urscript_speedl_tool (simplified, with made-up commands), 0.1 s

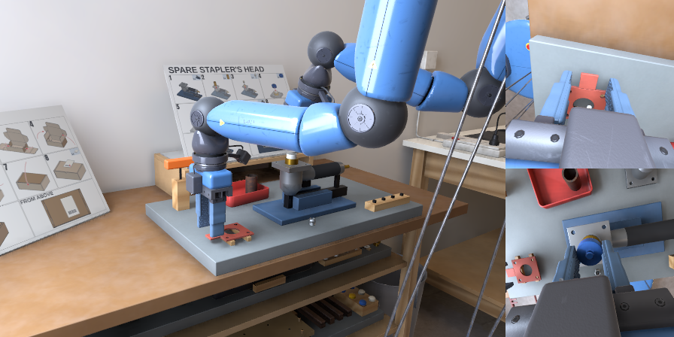R 103 209 1006, -21 92 33, 83 0 55, 32. L -79 352 834, 0 100 0, -55 0 84, 46. Base. Camera 419, 1 27 96, 100 -2 0

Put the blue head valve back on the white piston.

right: speedl(in_tool([-0.012, -0.003, 0.020, -0.02, 0.07, -0.01]), a=5)
right: rq_move(255)
left: speedl(in_tool([0.000, 0.000, 0.000, 0.00, 0.00, 0.00]), a=5)
left: rq_move(131)
set_base([0.000, 0.000, 0.00])
